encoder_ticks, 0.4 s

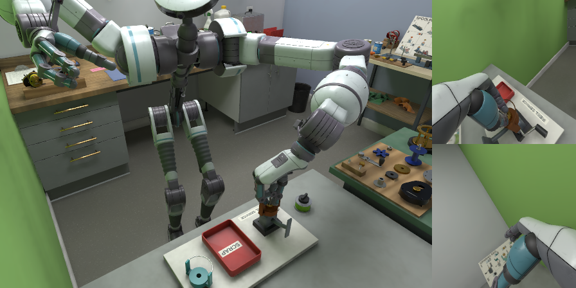R joints 56 140 -25 135 -55 -12 -108, 589 -349 520, 57 73 -38, 82 -54 19, 119, tips 21 -14 152, 30 130 154, 6 130 155. L joints 126 39 -101 94 121 -56 -50, 726 41 128, 0 1 -100, 7 100 1, 0, tips 15 -41 154, 25 -65 154, 9 -54 86. Torso joints 376. Base. Camera 1271 -334 735, -78 31 -54, 37 93 0
2685,3643,1765,3582,1424,1907,816,119,21,-14,152,30,130,154,6,130,155,3485,2496,904,3120,3420,1411,1481,0,15,-41,154,25,-65,154,9,-54,86,376,0,0,2048

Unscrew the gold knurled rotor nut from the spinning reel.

2681,3644,1764,3583,1427,1903,811,119,21,-14,152,30,130,154,6,130,155,3558,2529,773,3237,3167,1623,1983,0,21,-50,153,25,-65,154,8,-54,87,377,0,0,2048
